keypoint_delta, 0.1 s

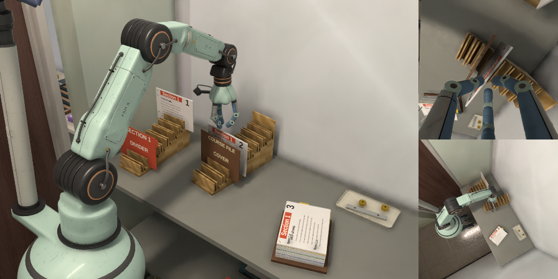R 52 733 1292, 3 100 -3, 69 0 72, 18, tips 0 -17 147, 15 8 146, -14 8 146. Base. Camera 949, 0 53 85, 100 0 0

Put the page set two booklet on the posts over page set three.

R501502500496501513499499511i500500500m500500500
